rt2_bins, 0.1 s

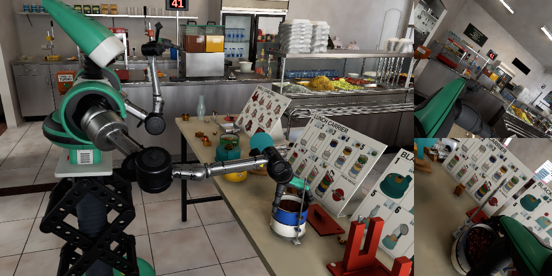R 611 -437 98, 2 4 -100, 96 26 3, 96, tips 15 -12 123, 21 109 122, 4 110 125, -12 107 122, -28 103 103. L 404 379 531, 90 40 -17, 36 -91 -21, 96, tips 15 12 123, 21 -106 124, 4 -106 125, -13 -107 122, -28 -104 102. Base. Camera 100 -1192 646, 27 90 -35, 96 -28 2

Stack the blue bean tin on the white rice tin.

0 128 128 127 128 128 128 12 129 124 128 128 130 127 128 133 128 128 130 128 128 128 128 128 128 128 128 128 128 0 128 128 128 128 128 128 128 128 128 128 128 128 128 128 128 128 128 128
